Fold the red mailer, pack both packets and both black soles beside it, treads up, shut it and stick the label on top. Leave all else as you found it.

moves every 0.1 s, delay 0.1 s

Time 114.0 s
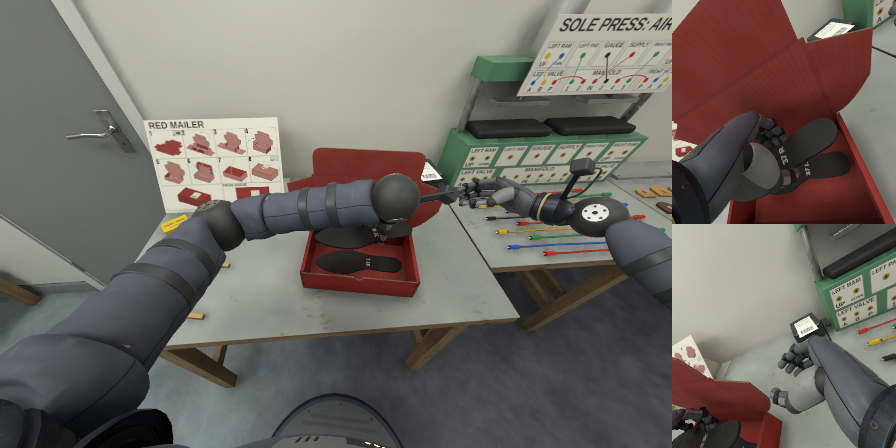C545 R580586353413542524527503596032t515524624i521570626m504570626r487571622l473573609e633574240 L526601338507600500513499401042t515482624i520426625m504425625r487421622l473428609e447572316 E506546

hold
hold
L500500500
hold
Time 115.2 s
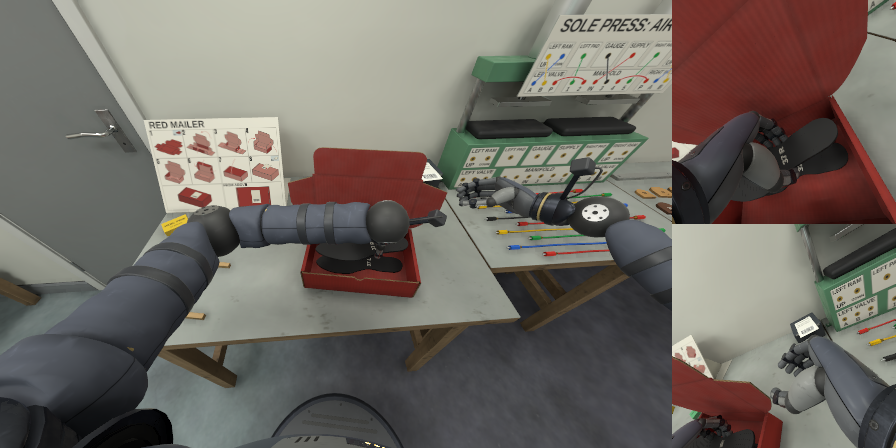C545 R580586353413542524527503596032t515524624i521570626m504570626r487571622l473573609e633574240 L525615337507600500509499400042t515482624i520426625m504425625r487421622l473428609e444575315 E506546

L500527500e499513495
L499519500t499478495i501511498m500506498r500504500e499509496
L499509500t500493499i500504500m500502500r500501500
L500503499t500501500i500499500m500499500r500499500l500499500
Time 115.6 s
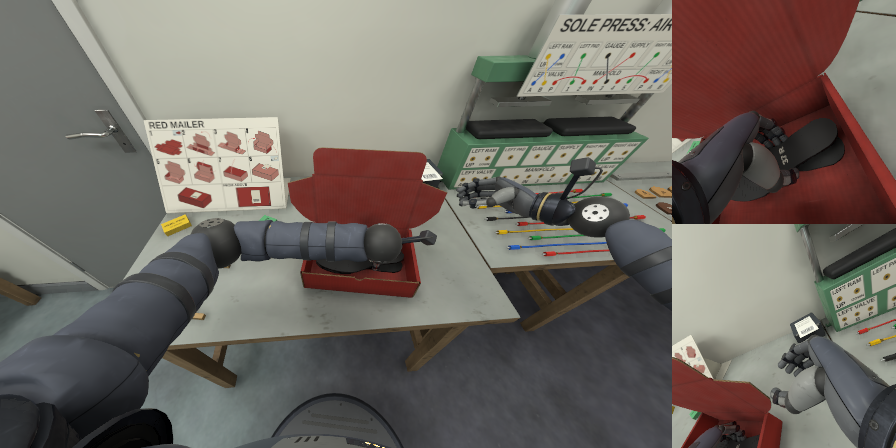C545 R580586353413542524527503596032t515524624i521570626m504570626r487571622l473573609e633574240 L525628337507600500509499400042t515483624i521426625m504425625r487420622l473428609e443581313 E506546

Lt500502500i499498500m500498500r500498500l500497500
Lt500502500i500496500m500496500r500497500l500496500
Lt500503500i500496500m500495501r500496500l500495500
Lt500506500i500493500m500491501r500494500l500488500
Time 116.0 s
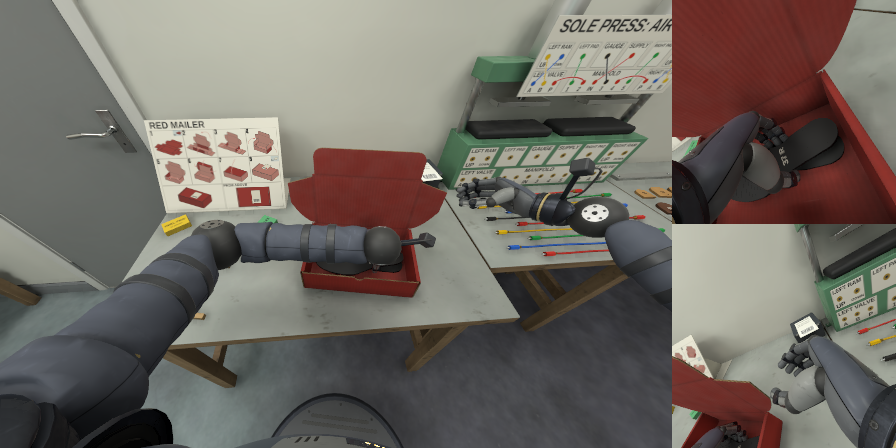C545 R580586353413542524527503596032t515524624i521570626m504570626r487571622l473573609e633574240 L525628337507600501509500400048t515486624i520424625m504423624r487418622l473426609e443581313 E506546

Lt500504500m500489501r500498500l500490500
Lt500502500m500489501r500501500
Lm500490501
Lt500499500i501499500m500499500
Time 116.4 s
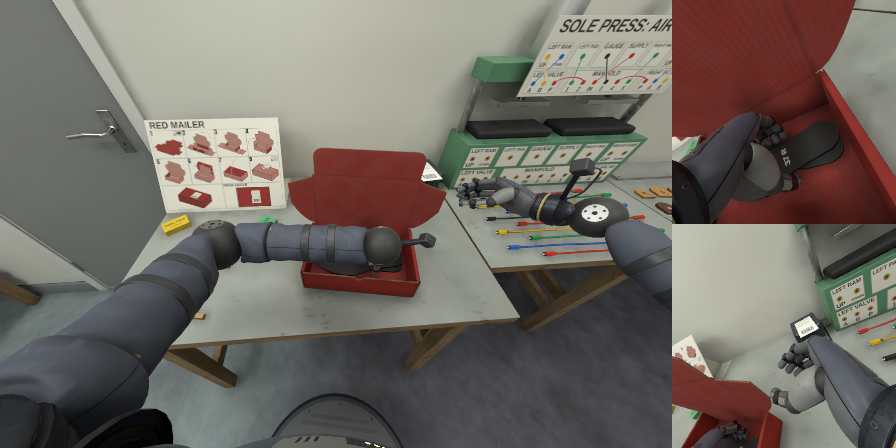C545 R580586353413542524527503596032t515524624i521570626m504570626r487571622l473573609e633574241 L525628337507600500510500400060t515491625i520417625m504415625r487415622l473414609e443582313 E506546

Lm500504500
Lm500505500
hold
hold
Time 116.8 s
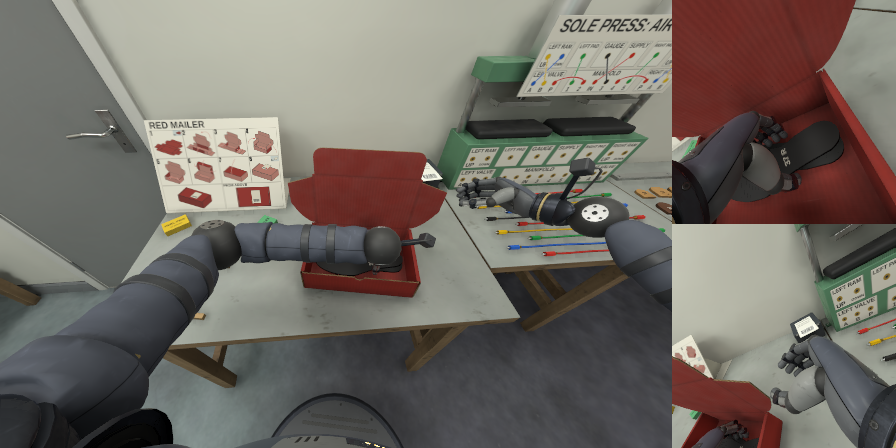C545 R580586353413542524527503596032t515524624i521570626m504570626r487571622l473573609e633574240 L525629337507600500509500400059t515490624i521416625m504415625r487416622l473414609e443582313 E506546

Lm500501500
hold
L499499500
hold
L499499500
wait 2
L500485499
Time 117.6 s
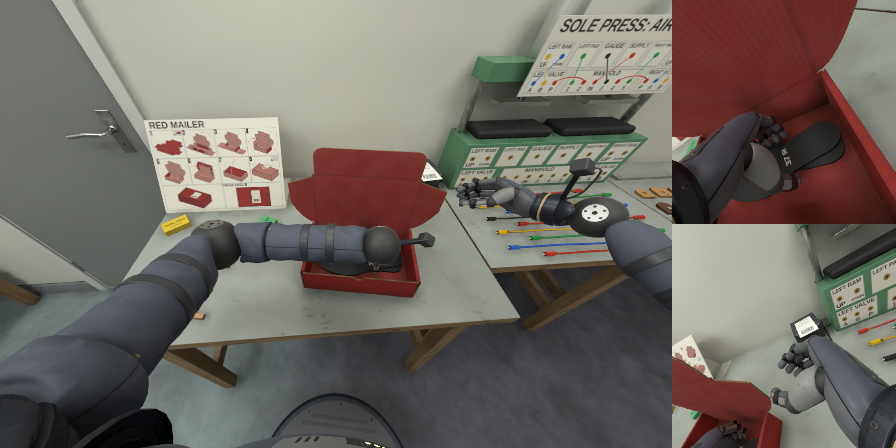C545 R580586353413542524527503596032t515524624i521570626m504570626r487571622l473573609e633574240 L525628337507600500509499400059t515490624i521416625m504416625r487416622l473414609e443581313 E506546

L500469499
L499462499
L500463499e502480507
L500464499e501474508
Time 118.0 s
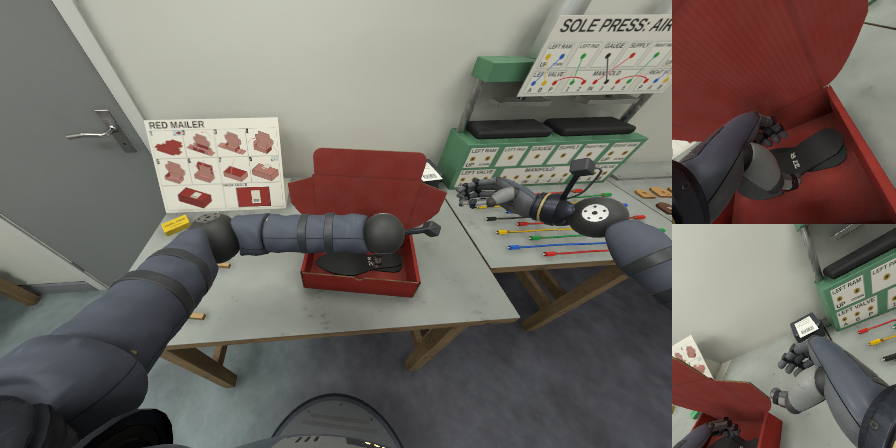C545 R580586353413542524527503596032t515524624i521570626m504570626r487571622l473573609e633574240 L525618337507600500509500400058t515490624i521416625m504416625r487416622l473414609e443577315 E506546

L495466499l500499500e497471507
L471478501500497500500e475480503
L446492504500494499500t500501500i500499500m500499500r500499500l500499500e450493497
L432500505500493499500e437501490
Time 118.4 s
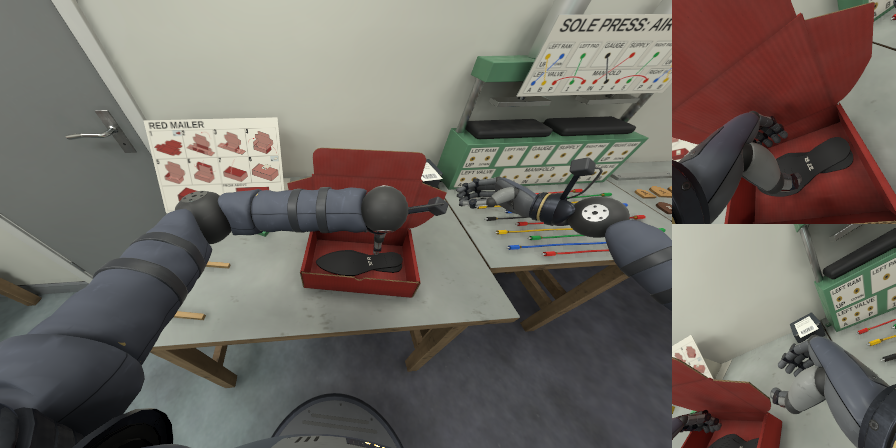C545 R580586353412542524527503596032t515524624i521570626m504570626r487571622l473573609e632574240 L520605337507600501511500401059t515490624i521416625m504416625r487416622l473413609e439567317 E506546

L430501505500493499500l500499500e436500484
L432501506500494499500t500501500m500499500e437499478
L434501509500494499500t500501500i500499500r500499500e439498473
L434502513500493500500e442497469
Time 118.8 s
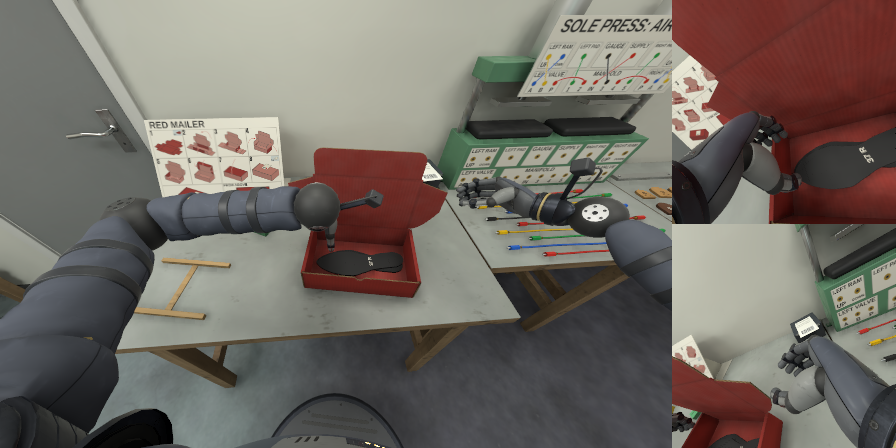C545 R580586353413542524527503596032t515524624i521570626m504570626r487571622l473573609e633574240 L491605339509600502521500402060t515491624i521416625m504415625r487415622l473412609e412567311 E506546

L433504516500493500500t500501500m500499500r500499500l500499500e447496465
L434505518500493499500t500501500e453494463
L435505519501493499500t500502500i500499500m500499500r500499500e458492462
L435505519501493500500t500501500m500499500e465493463
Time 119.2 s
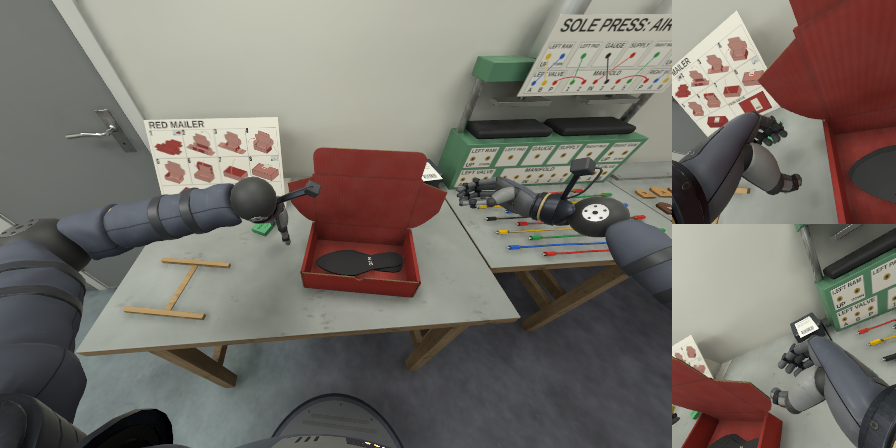C545 R580586353413542524527503596032t515524624i521570626m504570626r487571622l473573609e633574240 L463606346510599503531500405062t515492624i521415625m504415625r487414622l473411609e389565296 E506546

L435505519500493500500t500501500i500498500m500499500r500498500e470493464
L435505520500493499500r500499500e474490466
L435505520501493499500t500501500m500499500r500499500l500499500
L435505520501493499500
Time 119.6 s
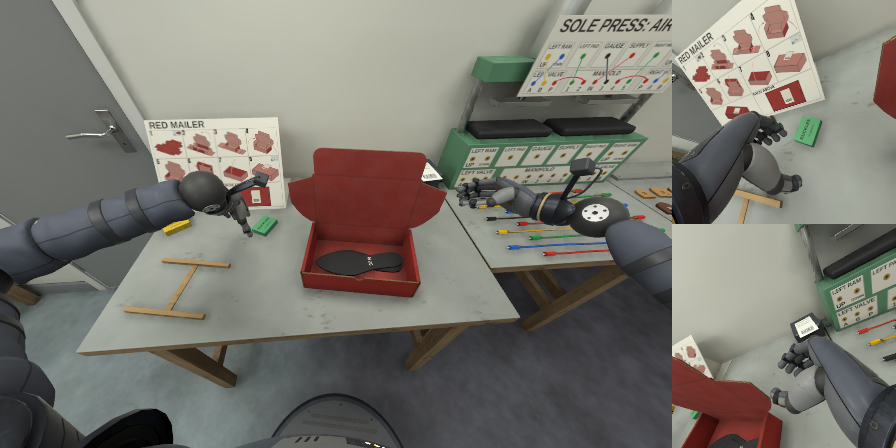C545 R580586353413542524527503596032t515524624i521570626m504570626r487571622l473573609e633574240 L435608355511599504540500408064t515493624i521413625m504414625r487413622l473411609e375561281 E506546

L435505519501493499500t500502500m500499500r500499500l500499500
L435505519501493499500t500501500m500499500
L435505520501493500500t500501500i500499500m500499500r500499500l500499500
L435505520501493500500t500501500m500499500
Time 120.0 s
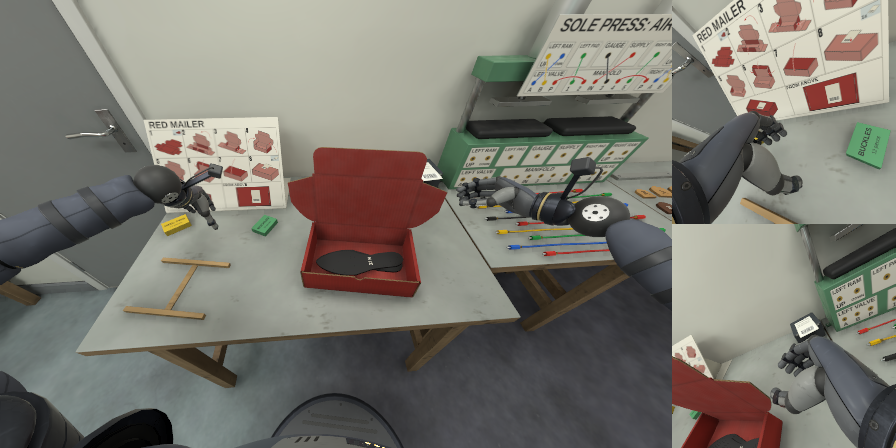C545 R580586353413542524527503596032t515524624i521570626m504570626r487571622l473573609e633574240 L407610364512599506549500413066t515494625i521413625m504413625r487412622l473410609e369559271 E506546

L436505519501492499500i500498500m500499500r500499500
L435505519501492499500t500501500m500499500
L440505518501493500500e503499507
L463503511
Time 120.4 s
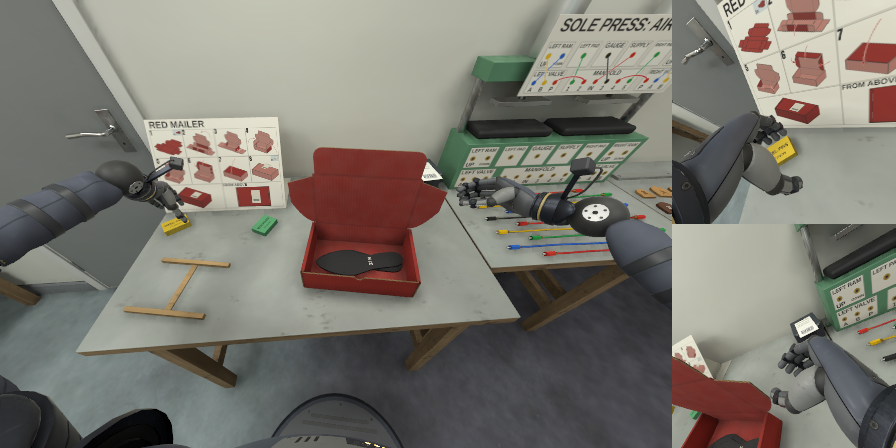C545 R580586353413542524527503596032t515524624i521570626m504570626r487571622l473573609e633574240 L379612373513599508558499419068t515495625i521411625m504412625r487411622l473409609e368559270 E506546

L488500505
hold
hold
hold
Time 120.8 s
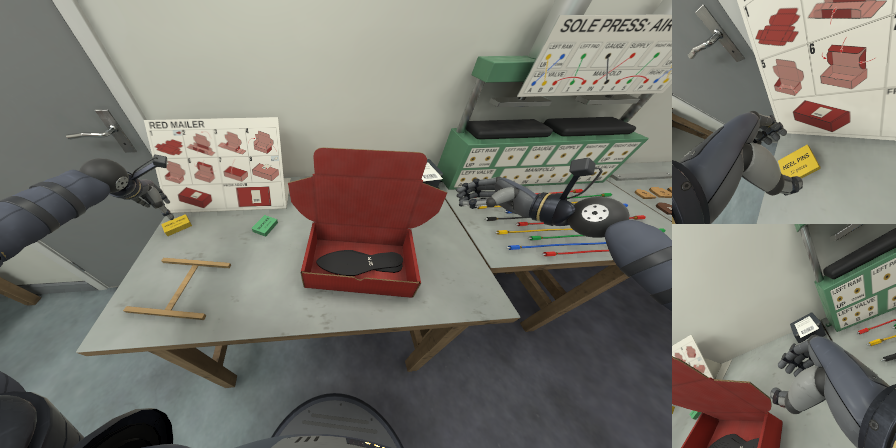C545 R580586353413542524527503596032t515524624i521570626m504570626r487571622l473573609e633574240 L370614376512599509561500421069t515495625i521411625m504411625r487411622l473409609e369559271 E506546

hold
hold
L501500500
hold
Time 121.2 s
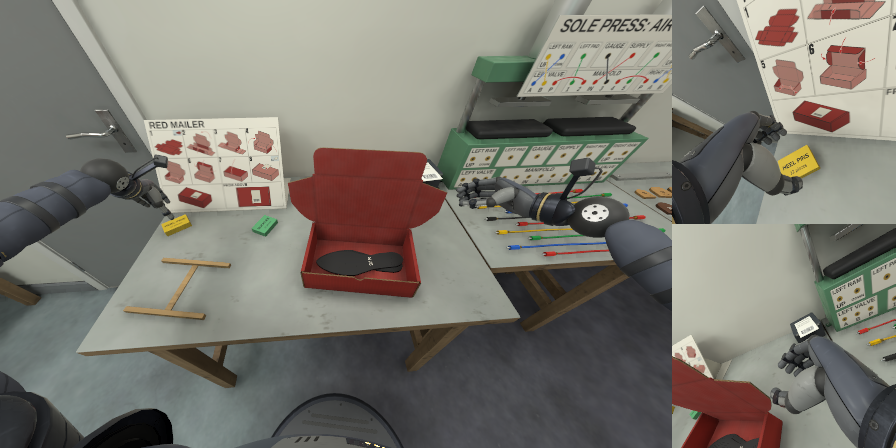C545 R580586353413542524527503596032t515524624i521570626m504570626r487571622l473573609e633574240 L370614376512599509561500421069t515495625i521411625m504411625r487411622l473409609e369559271 E506546

hold
hold
L499516500500499500500
L498531500500498500500
L498536500
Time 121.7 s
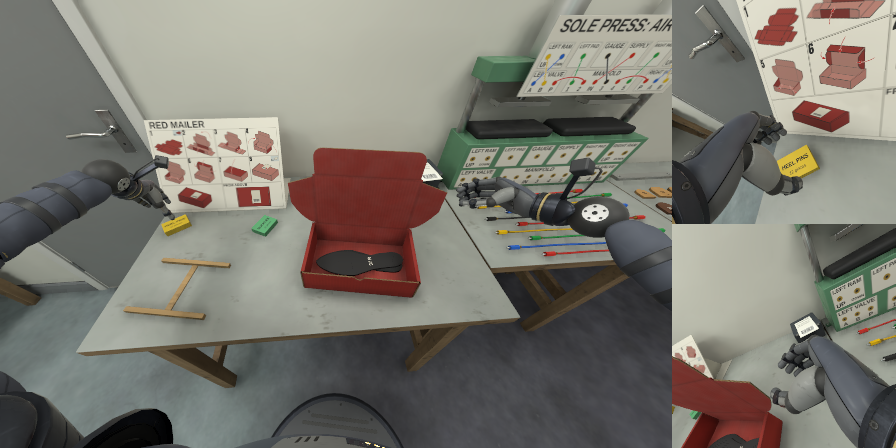C545 R580586353413542524527503596032t515524624i521570626m504570626r487571622l473573609e633574240 L370616376512599509561500421069t515495625i521411625m504411625r487411622l473409609e369560272 E506546

L499531500
L500521499
L500511499
hold
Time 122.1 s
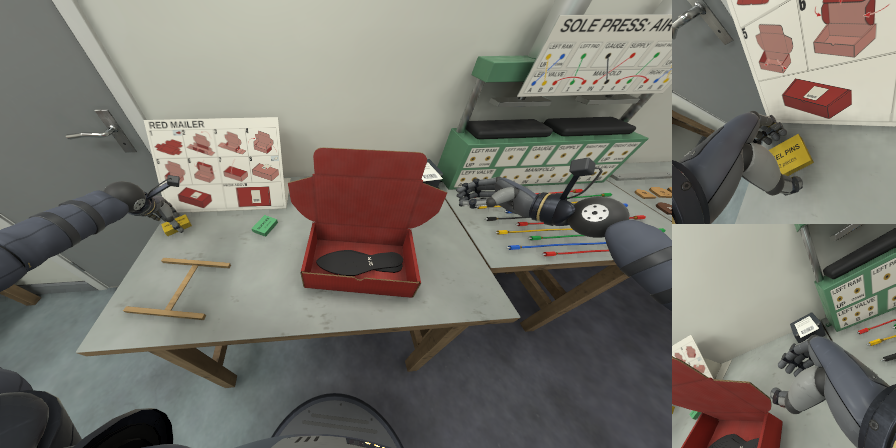C545 R580586353413542524527503596032t515524624i521570626m504570626r487571622l473573609e633574240 L370629376512599509562500422069t515495625i521411625m504411625r487411622l473409609e371564273 E506546

hold
L500500500
Lt500492500i500509500m500508500r500508500l500509501
Lt500489500i500513500m500512500r500511500l500513501
Lt500489500i500512500m500512500r500512500l500512500
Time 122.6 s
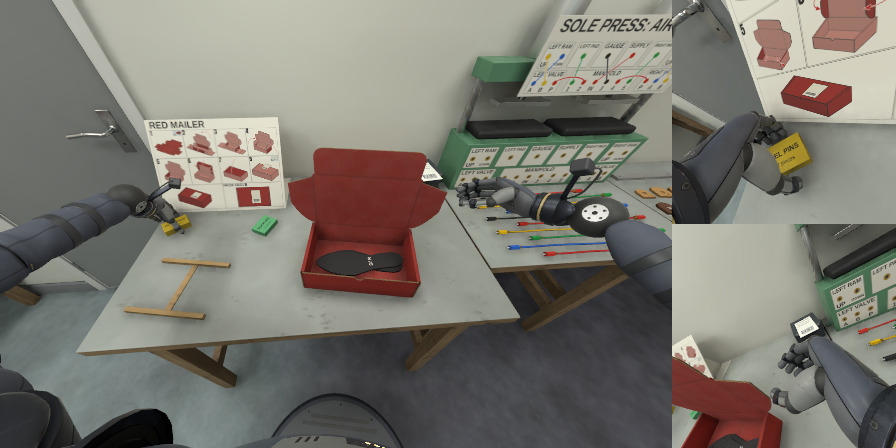C545 R580586353413542524527503596032t515524624i521570626m504570626r487571622l473573609e633574240 L369630376512599509562500422065t515494625i521413625m504413625r487413622l473412609e371564273 E506546

Lt500490500i500505500m500505500r500505500l500502499
Lt500497500i500505500m500505500r500505500l500503500
Lt500497499i499503499m500502499r500505500l500504500
Lt501486498i499509499m500505499
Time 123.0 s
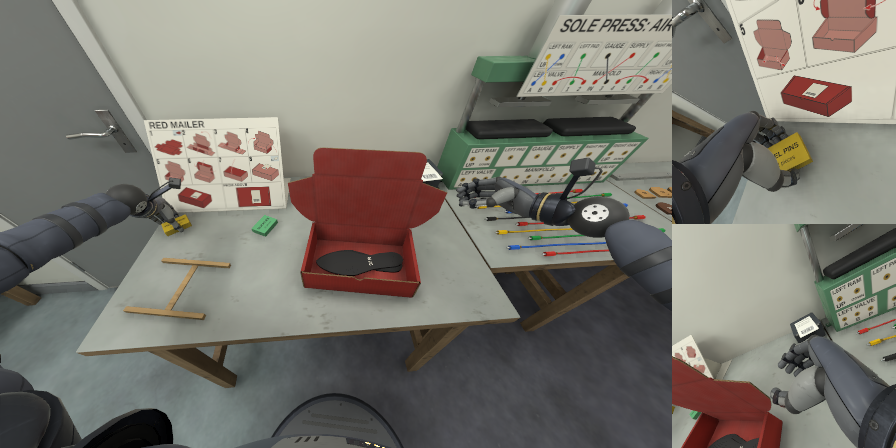C545 R580586353413542524527503596032t515524624i521570626m504570626r487571622l473573609e633574240 L369630376512599509562500422045t515484625i521423625m504423626r487423622l473422609e371564273 E506546

Lt502474494i499512498m500506498r501504499
Lt502472493i500513497r501504499
Lt502470492i500516496m500509498l500503500
Lt501472493i500517497l500504500
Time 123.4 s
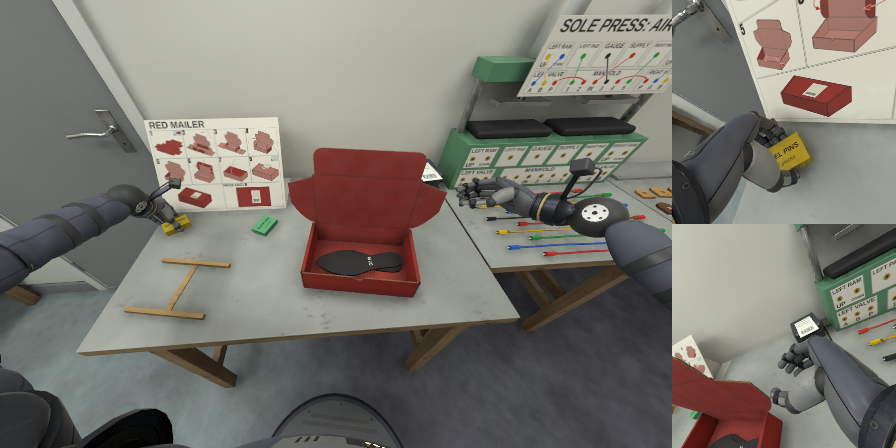C545 R580586353413542524527503596032t515524624i521570626m504570626r487571622l473573609e633574240 L369630376512599509562500422042t516482624i521425625m504425625r487426622l473426609e371564273 E506546

Lt500473493l500501500
Lt499474494i500516497m500508498l500501500
Lt498477495i500513498m500507499r500503499
Lt498480496i500512498m500506499
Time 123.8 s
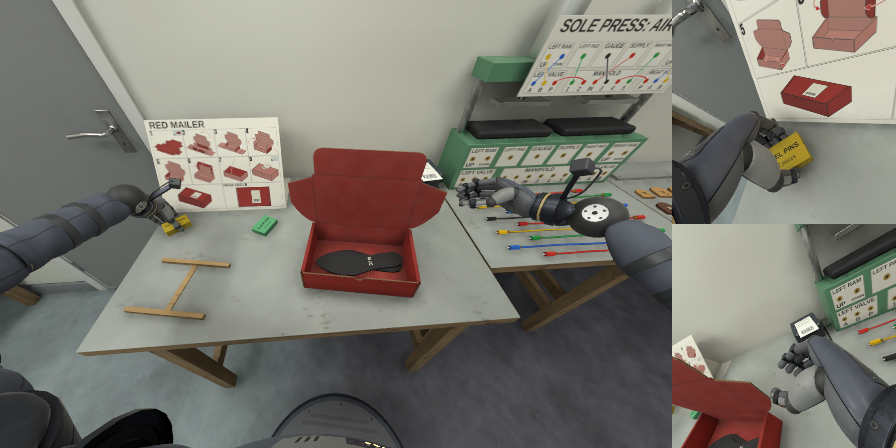C545 R580586353413542524527503596032t515524624i521570626m504570626r487571622l473573609e633574240 L369630376512599510562500422042t517483624i521425625m504426625r488426622l473427609e371564273 E506546

Lt498482497i500511498r500502499
Lt498484497i500509498m500505499r500501500
L500500499t498486497m500504499l501500500
Li500507499
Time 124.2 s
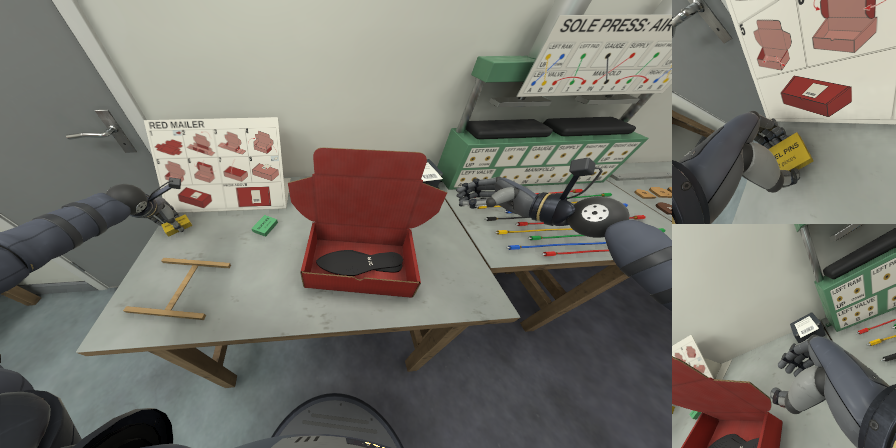C545 R580586353413542524527503596032t515524624i521570626m504570626r487571622l473573609e633574240 L369630376512599510562500422043t516484625i521426625m504426625r487426622l473427609e371564273 E506546

Lt498483497i500508499
L500497500t500477495i500511498m501506498r500502499
L500488500t500476495
L501476500l499500500
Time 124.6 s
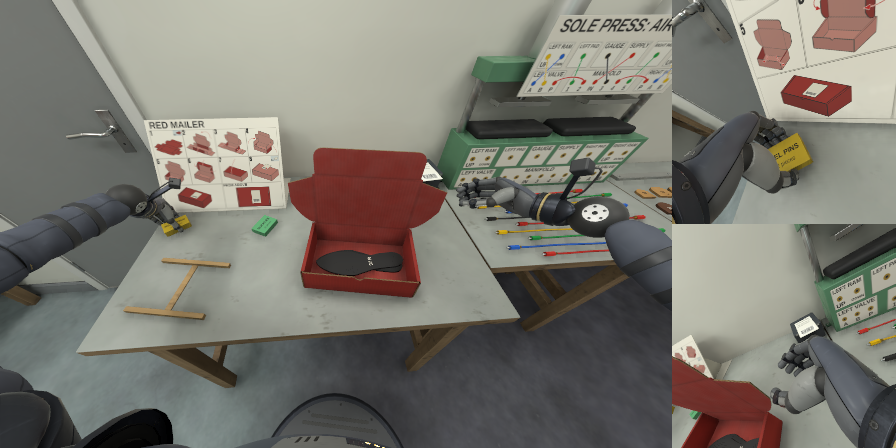C545 R580586353413542524527503596032t515524624i521570626m504570626r487571622l473573609e633574240 L369630376512599509562500422043t514484624i521426625m504426625r487426622l473426609e371564273 E506546

L509467497500501500500m500506499
L520464494500503500500
L539473488500506500500
L555483483500508500500t500478496l500501500
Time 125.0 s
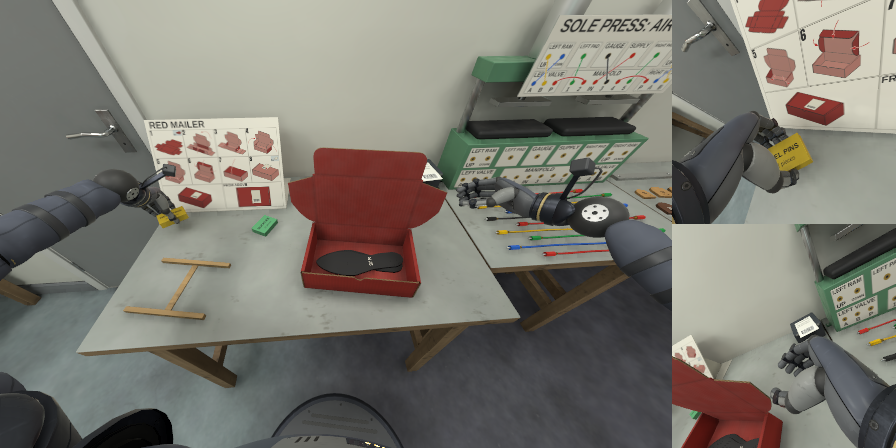C545 R580586353413542524527503596032t515524624i521570626m504570626r487571622l473573609e633574240 L374618374512599509561500421043t514484624i521426625m504426625r487425621l472426609e369561271 E506546

L564490481500509499500
L565491481499509499500e500497501
L566491480499510500500t501479496r500502500e502497506
L566491480500510500500
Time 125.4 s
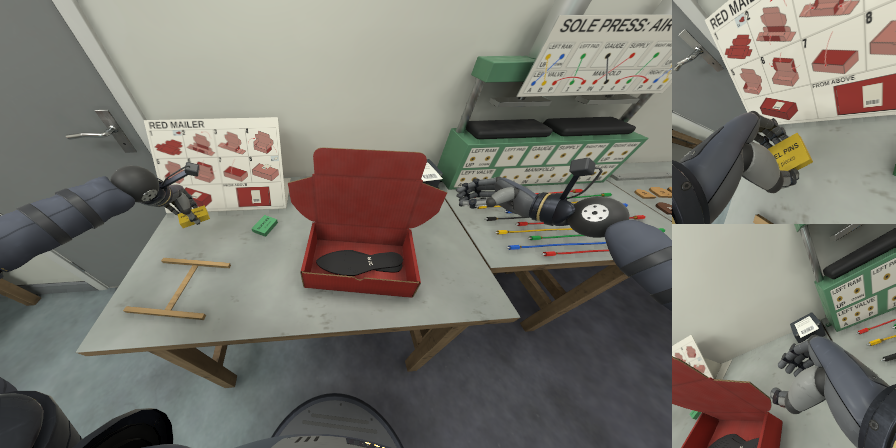C545 R580586353413542524527503596032t515524624i521570626m504570626r487571622l473573609e633574240 L399612366513599508551500414043t514484624i521426625m504426625r487425621l472426609e368559269 E506546

L566491480500509499500t501480496i499510498
L566491481499509499500
L565491481499510500500
L565491481499510500500e516503528
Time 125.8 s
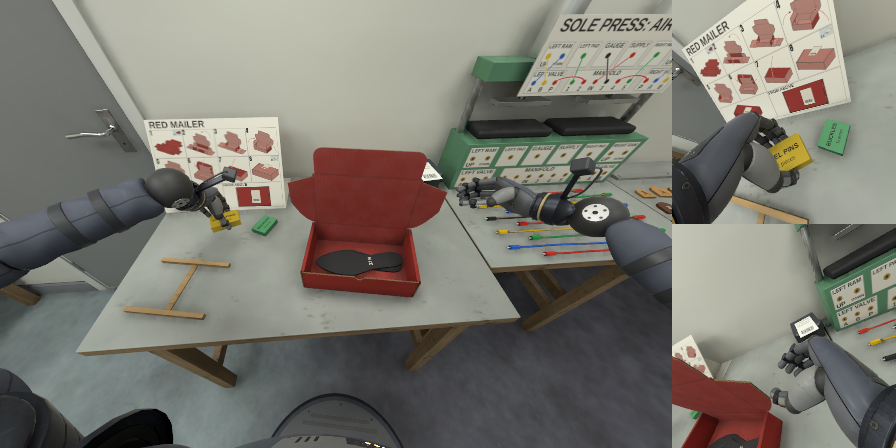C545 R580586353413542524527503596032t515524624i521570626m504570626r487571622l473573609e633574240 L427607358514599506539500408043t515484624i521426625m504426625r487425622l472426609e371560275 E506546

L565490480499510499500
L566490480500510499500
L566491480500509500500
L565491481500509500500
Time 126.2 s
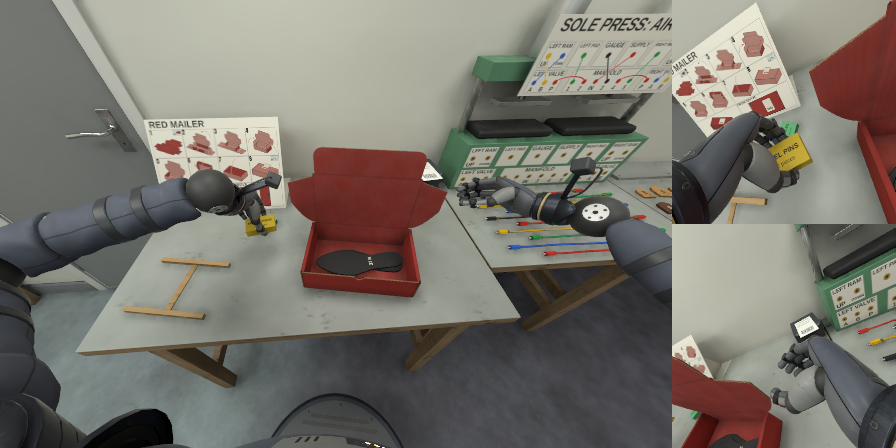C545 R580586353413542524527503596032t515524624i521570626m504570626r487571622l473573609e633574240 L455603349515599504525500403043t515484624i521426625m504426625r487425622l472426609e380562288 E506546

L566493483500510500500e542503538
L567496486499510500500e547502537
L567500489499509500500e552504534
L568504492500509499500e556506529
